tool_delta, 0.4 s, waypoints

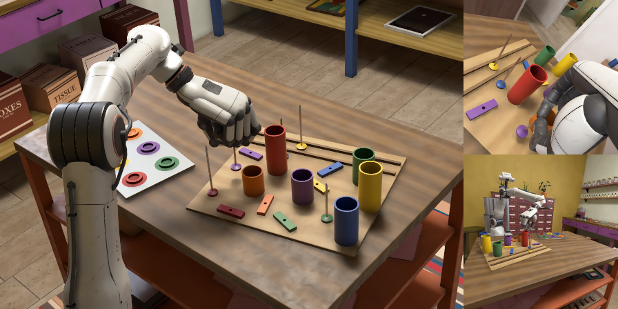R -72 808 1179, 7 100 -3, 96 -8 -25, 0, tips 24 56 154, 26 76 156, 9 62 91, -14 58 81, -31 59 73. Base. Camera 902, -6 57 82, 100 10 0

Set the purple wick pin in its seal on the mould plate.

R521444476499503468500t501508496i501493497m500502498r499502498l500500500 B500500500
